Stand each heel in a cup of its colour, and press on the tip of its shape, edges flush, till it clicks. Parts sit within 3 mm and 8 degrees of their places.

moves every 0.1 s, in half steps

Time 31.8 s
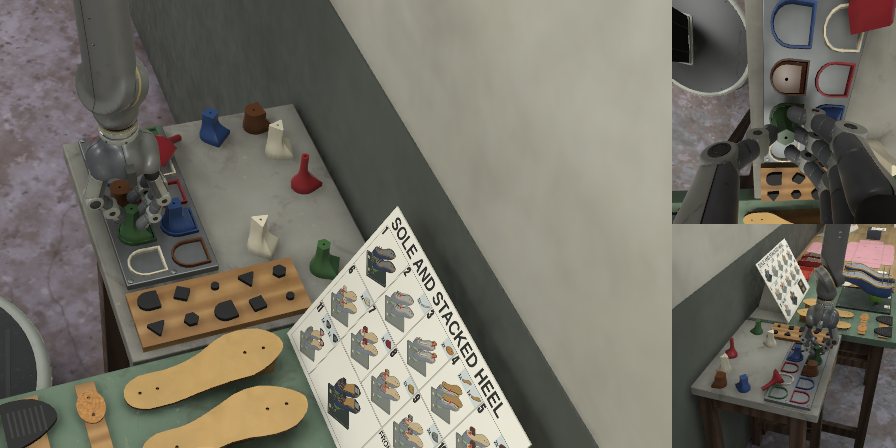C548 R456844551506600503592493538017t500481676i530513676m500521679r470512677e435677548

Ri500501501m500490497
Rm500491497r500501500
R500502500t500506498m500490497
hold
Rt500505499m500492498r500499500
R500500500t500501500m500497499r500499500
Rt500499500i500501500m500501500r500501500
R500498500t500498500i500502500m500502500r500503500
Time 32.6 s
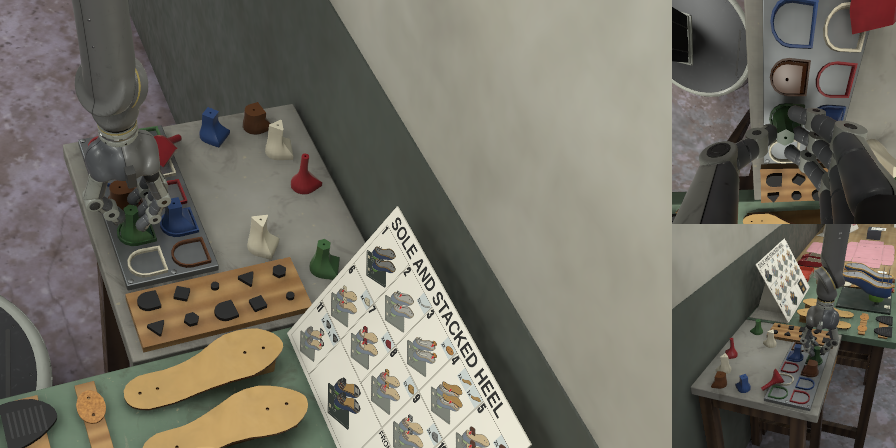C548 R456844551507600503592493538018t500480676i530514677m500521679r470512677e436677548

R500494500t500496500i500504500m500503500r500504500
R500480500t500495500i500505500m500504500r500505500
R500466504t500488500i500515501m500511500r500515501
R502472522496508500500t500485499i500518500m500514499r500519501
R508484541489518500500i500516500m500510499r500517501
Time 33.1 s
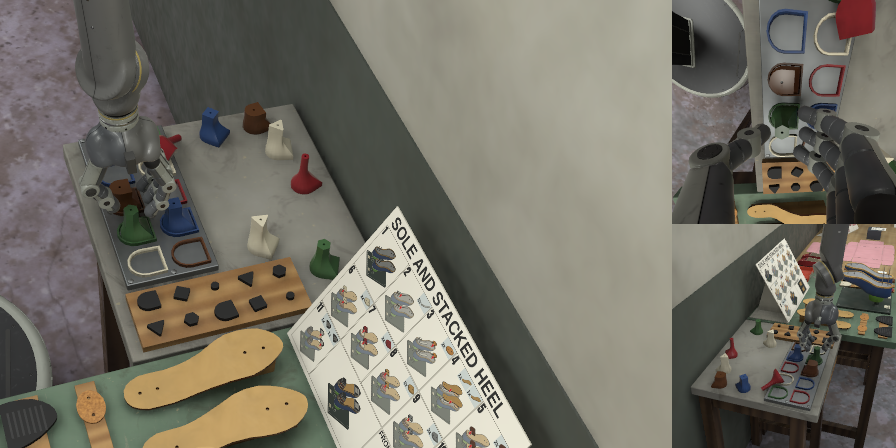C548 R457838554507600500594494534043t500467676i530529678m500533678r470529678e433672553

R509494549485520501500
R508500540485522501500t500497500
R506502530485522501500r500502500
R504500517489514500500
Re495506530
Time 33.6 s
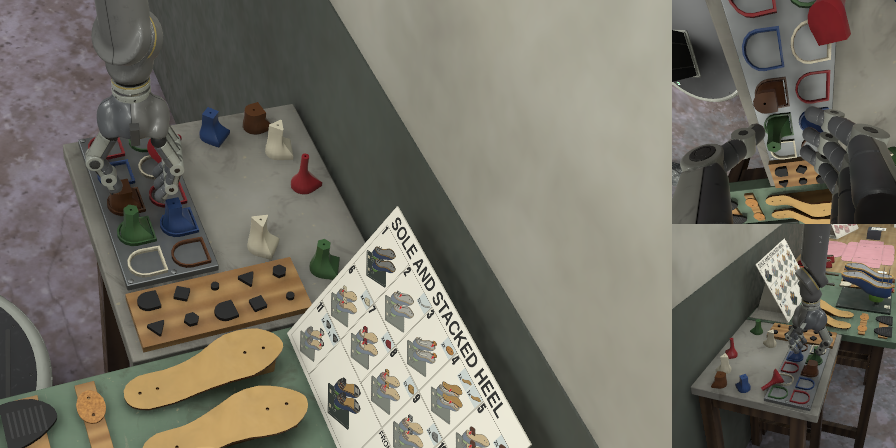C548 R458838562505599488598497518050t500462676i530536678m500536678r470535678e430674584

R500500500
hold
hold
Rt500493503i500511502m500507502r500511502
Rt500476506i500535503m500523505r500535503
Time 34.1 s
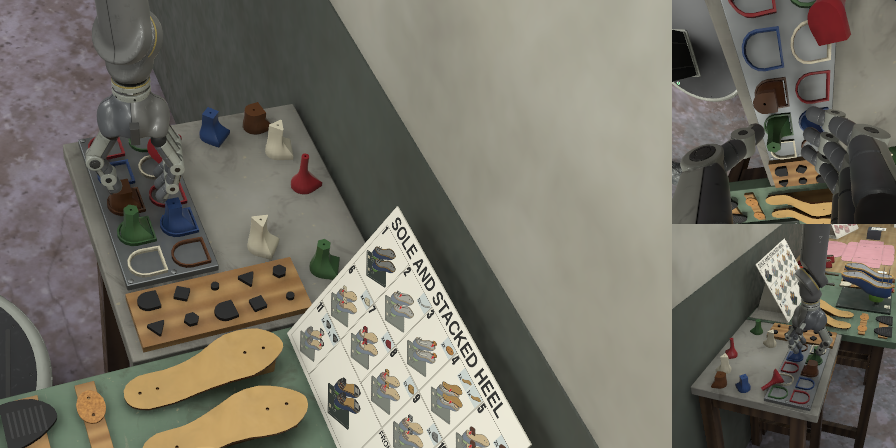C548 R458838562505599488598497518056t500459677i530540679m500539679r470540679e430674585

Rt500459504i500559497m500539503r500559497
Rt500456499i500572482m500541499r500572482
Rt500463495i500549483m500535495r500549483
Rt500479495i500529485r500527485
Rt500489497i500516488r500515489
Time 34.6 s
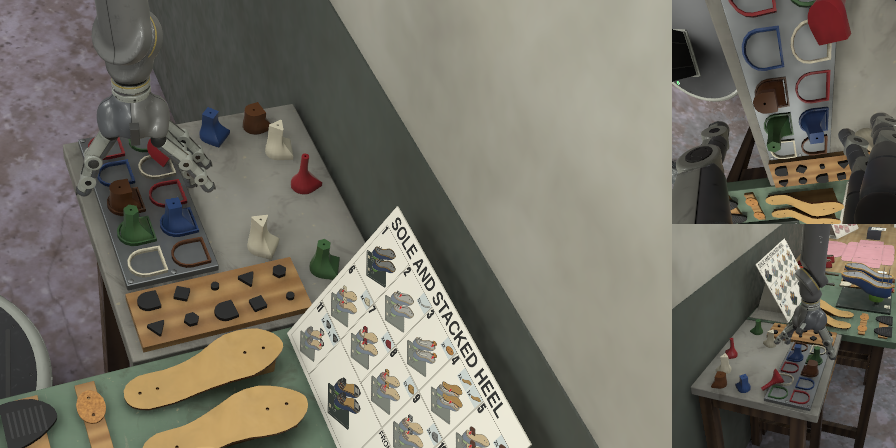C548 R458838562505599488598497518152t500411677i530617664m500589678r470615665e430674585

Rt500495498r500511491
R500500500499502502500t500501499m500497500
R503496510497506501500t500511499m500488500
R505490521493510502500m500488500
R506492534490514503500t500510499m500489500
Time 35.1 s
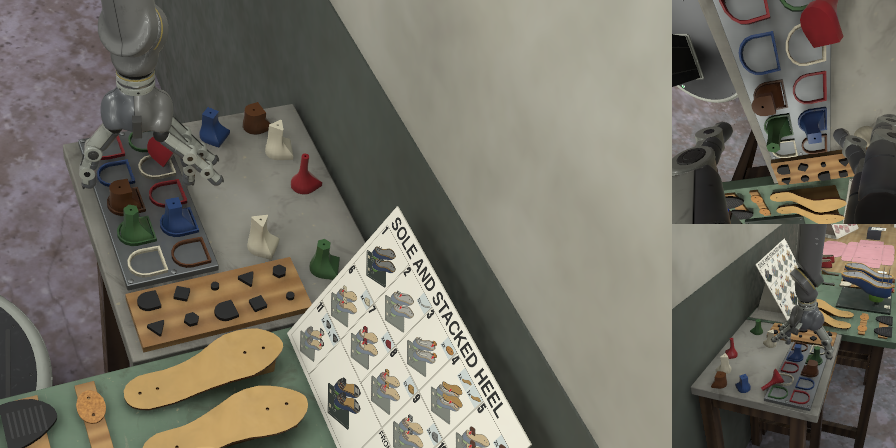C548 R459836565503599484599499513137t500418676i530620661m500579678r470624657e427675592

R510498542489516502500t500508499m500489499
R513504544489518502500t500508500m500489500
R513506544488518504500t500507500m500489500
R511506543488516504500t500507500m500488500
R511506545488516504500t500507500m500488500
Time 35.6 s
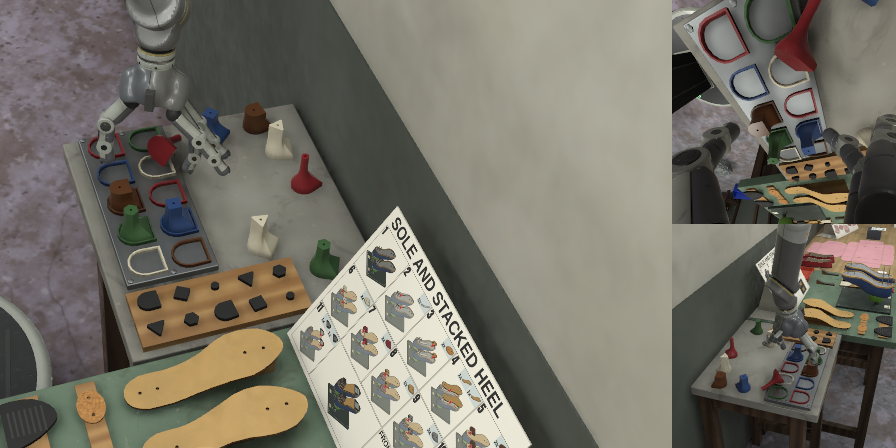C548 R462837577496596474600503495111t500428676i530620661m500562678r470625657e417686618

R511508545490518505500t500507500m500488500
R511508543490518505500t500508500m500488500
R512508541490516505500t500509500m500488500
R512510541490516505500t500509500m500488500
R511510543492516505500t500510500m500488500
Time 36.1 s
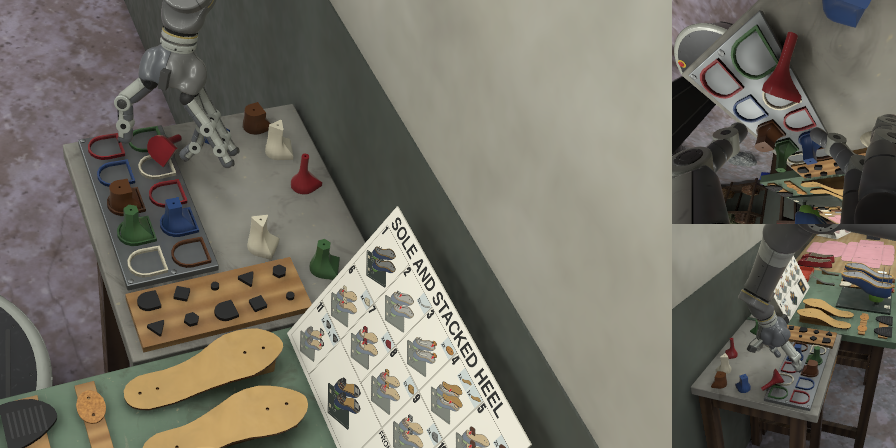C548 R465840589487593465597506478083t500439676i530620661m500545678r470625657e411701630

R511510543491516507500t500510500m500488500
R512510541491518507500t500510500m500488500
R512512541491518507500t500509500m500488500
R512512541493516508500t500511500m500489500
R513512539493516508500t500512500m500495500
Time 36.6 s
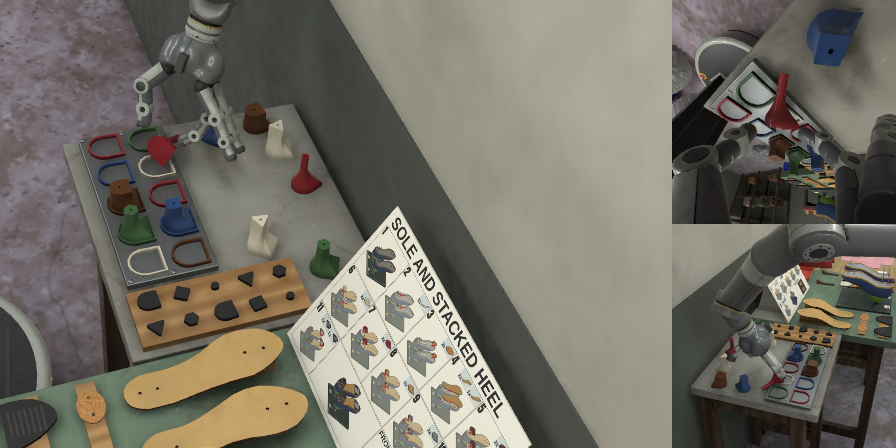C548 R468842600475589461592509463056t500451676i530620661m500529678r470625657e412714633

R515510540493518508500t500512500m500496500
R513510539493518508500t500512500
R511510534495514507500t500513500
R507508526496510505500t500502499m500497499
R503504514t500508497i500502498m500487496r500496504
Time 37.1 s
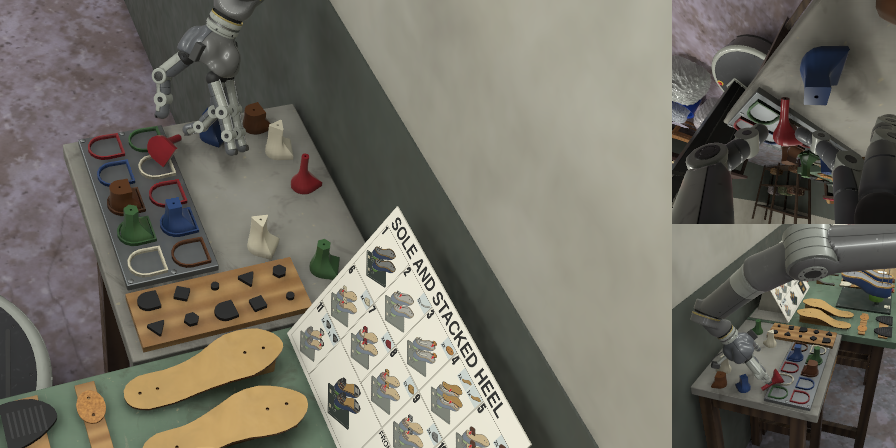C548 R471845610464584459585512449036t500466676i530620661m500525678r470625657e417727629

Rt500506499i500504496m500501500r500500501
Rt500509499i500503497m500492498r500497502
R500500500t500500501i500505495m500507502r500501499
Rt500500501m500500501
Rt500500501i500503497m500506502r500503497
Rr500505496
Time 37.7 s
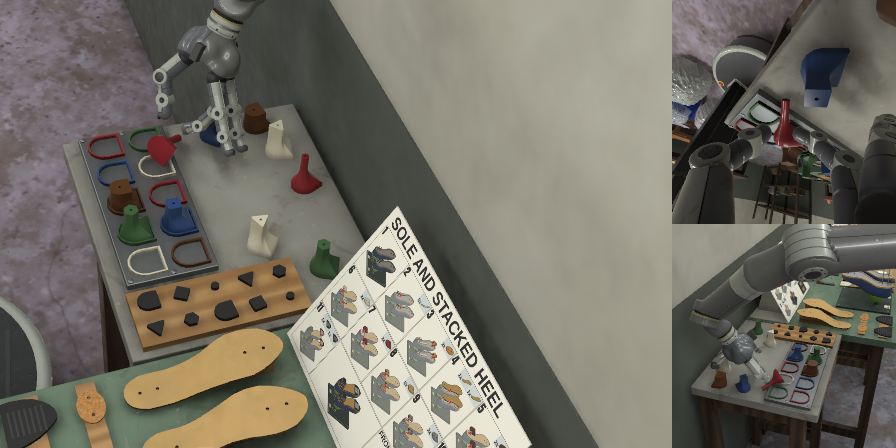C548 R471845610464584460585512449029t500471676i530618663m500523678r470620661e418727629

Rt500501500
Ri500503497
R496508494504500495500m500501500r500504496
R490518488509500488500
R485524484511500487500
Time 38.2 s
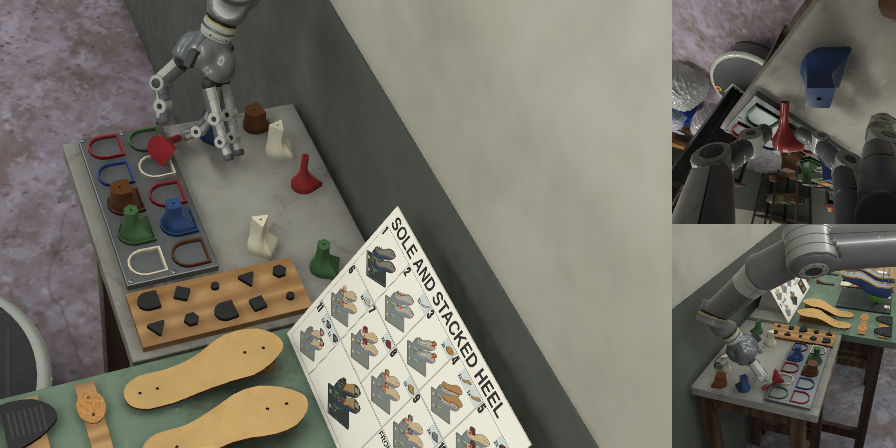C548 R470847609467587463585511449030t500472676i530616665m500525678r470622659e416725630

R485526484511500487500i500506495r500504496
R488524487r500503497
R489518489501500496500
R494512493i500505496
R498508495i500505496
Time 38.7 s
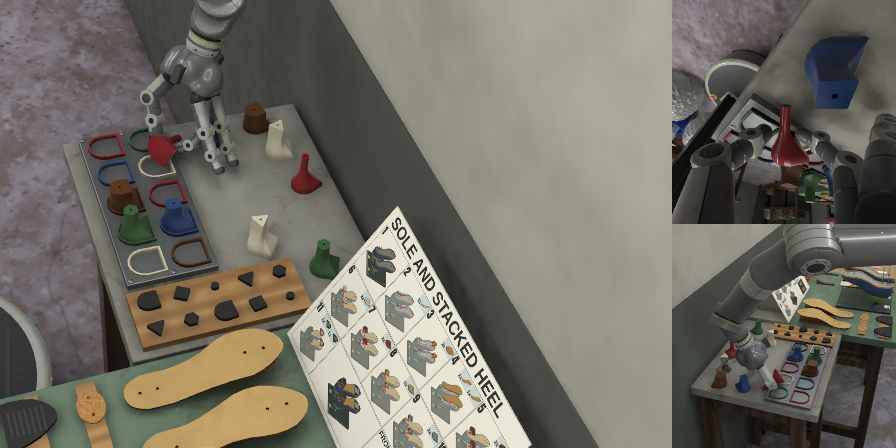C548 R467853606472590467586508450030t500472676i530618663m500526678r470621660e414722632

Ri500505496
Ri500505496r500503497
hold
hold
Rt500507500m500492500r500505496
Rt500501500m500497499
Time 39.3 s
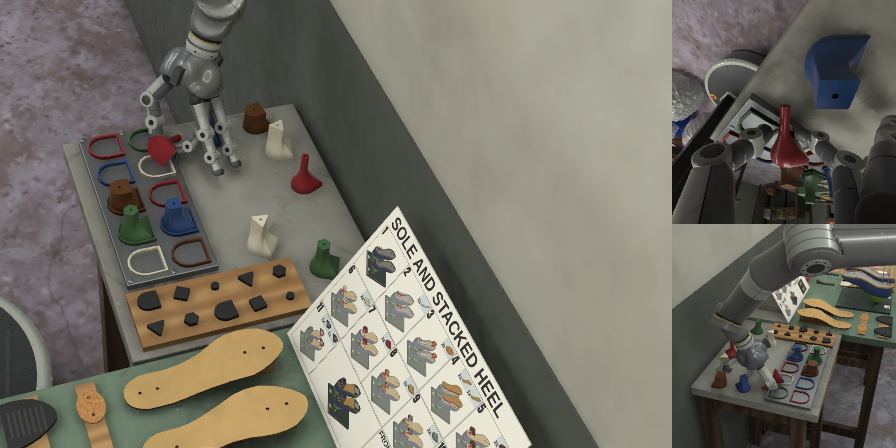C548 R467853605473590467586508450025t500474676i530623659m500523678r470622660e414722632

Rt500504499i500499500m500493498r500502498
Rt500505500i500502498m500495500r500502498
Rt500505500m500496500
Rm500497501
Rt500499500m500499500
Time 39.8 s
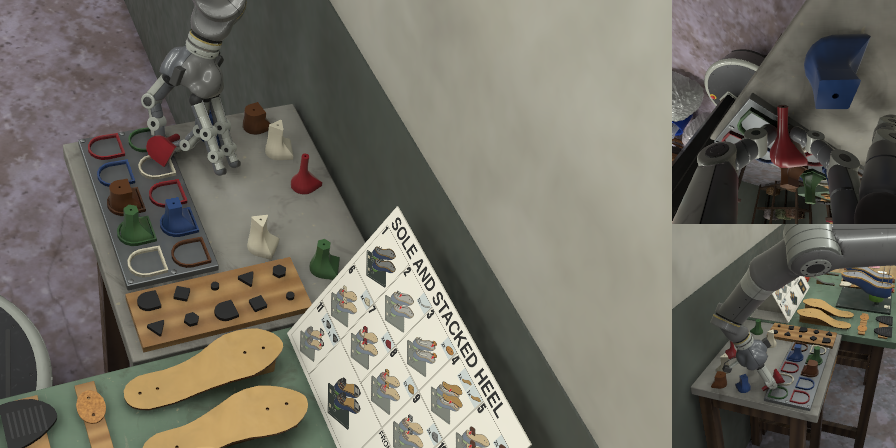C548 R467853605473590467586508450017t500478676i530622660m500519678r470624657e414722632

Rt500502499i500501499m500494498r500497503
Ri500497503m500493497r500493506
Rt500505498i500494505m500492497
Ri500494505m500494498r500492506
R500496500i500494504r500492506
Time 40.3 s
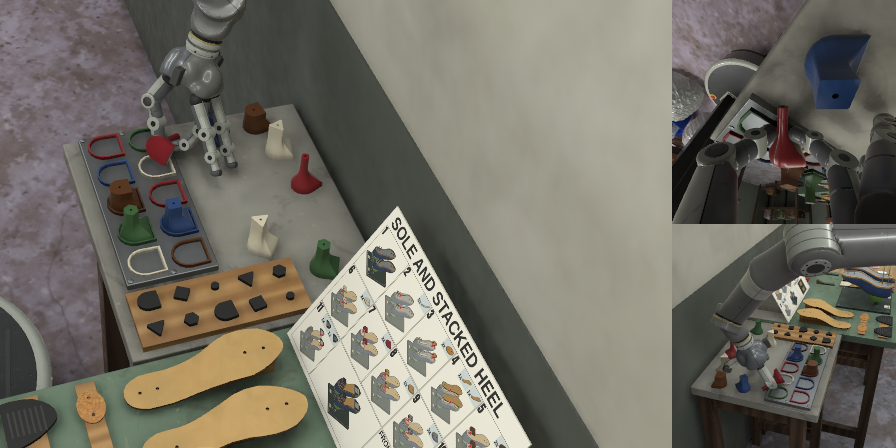C548 R467853605473590467586508450015t500479675i530616664m500517677r470616664e414722632

R500490500t500505499i500495504m500494498r500492506
R500486500i500496503r500492505
R498484499503500499500i500494504m500493498r500492505
R498480499503500497500i500497502r500494504
R503478499506500496500t500505498i500498501r500493504
